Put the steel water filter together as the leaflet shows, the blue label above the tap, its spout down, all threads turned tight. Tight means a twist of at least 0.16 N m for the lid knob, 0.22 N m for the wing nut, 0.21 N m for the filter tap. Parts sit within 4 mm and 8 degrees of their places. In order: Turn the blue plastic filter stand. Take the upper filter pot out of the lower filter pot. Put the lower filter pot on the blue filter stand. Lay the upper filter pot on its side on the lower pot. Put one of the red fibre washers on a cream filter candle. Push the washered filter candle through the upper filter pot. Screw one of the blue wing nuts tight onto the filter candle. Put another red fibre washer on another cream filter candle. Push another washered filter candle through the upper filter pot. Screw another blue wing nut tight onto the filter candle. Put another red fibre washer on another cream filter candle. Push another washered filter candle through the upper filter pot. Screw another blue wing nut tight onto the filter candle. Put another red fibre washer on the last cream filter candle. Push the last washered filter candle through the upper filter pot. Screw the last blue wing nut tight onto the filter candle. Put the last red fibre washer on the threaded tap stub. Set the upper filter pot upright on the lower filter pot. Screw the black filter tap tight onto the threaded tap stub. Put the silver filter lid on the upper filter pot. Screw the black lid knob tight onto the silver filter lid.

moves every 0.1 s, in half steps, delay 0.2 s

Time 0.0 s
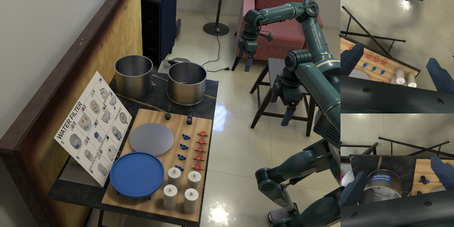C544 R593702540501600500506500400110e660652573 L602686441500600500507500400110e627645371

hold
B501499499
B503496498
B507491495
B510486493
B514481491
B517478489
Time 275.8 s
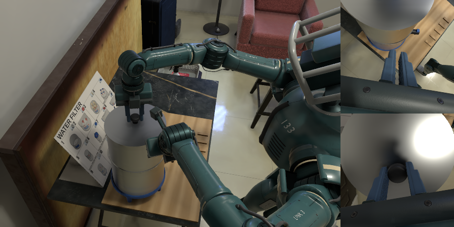C544 R479683425500600501600500505030e541641463 L498680392481581556595501530007e540626294

R502500500500622502500e502494504 L454488543541502511493
R500500498498620502500 L455488541539502511500
R500500498498622500500 L463492531531500509500
R500500498500622500500e500494498 L483496515
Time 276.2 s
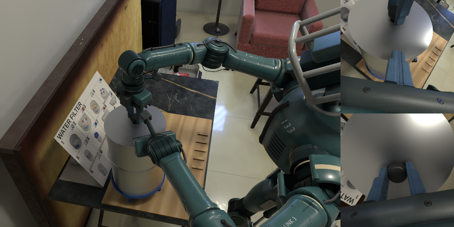C544 R479683425500600501567500426030e541641463 L488677401476559577596500530000e537635293

R500500500500622500500 L498498504
R500500500498622500500
R500500500498622500500e502494502
R500500498498622500500
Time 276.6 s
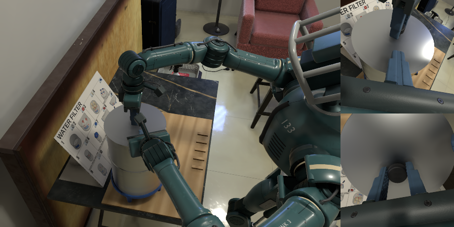C544 R479683424500600500485500401030e541640464 L485677404474550582595500530000e534640293

R500500498498620500500 L500500500
R498500498498620500500
R498500500498622502500e502492504
R498500500498622502500
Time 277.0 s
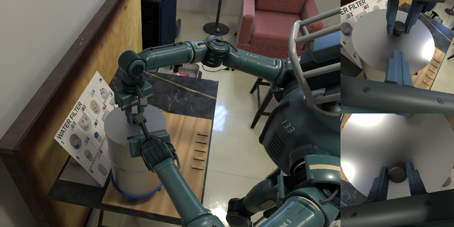C544 R479683424501600500414500449030e542639463 L484677404474550582595500530000e534640293

R498500500498622502500
R498500500500622502500e502494502
R498500500500596500500
R500500500500548500500
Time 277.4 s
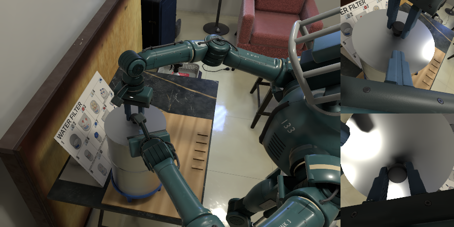C544 R478683424500600499406500535030e542639464 L484677404474551582595500530000e534640293

R500500500
R500500500500502500500
hold
hold
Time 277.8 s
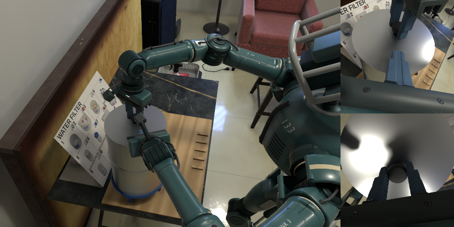C544 R478683424500600499422500563030e542638464 L484677404474551582595500530000e534640293

R500500500500500502510
R500500500500500502509
R500500500500500500500
hold
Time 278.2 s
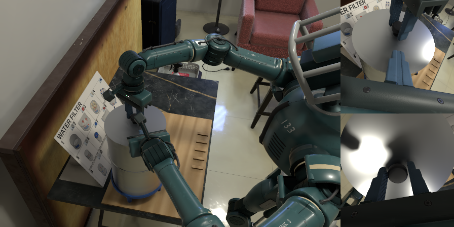C544 R478683424499600499423500563040e542638464 L484677404474551582595500530000e534640293

R500500500500474500500
R500500500502430500500
R500500502502398500500e500500498
R502500500500386500500
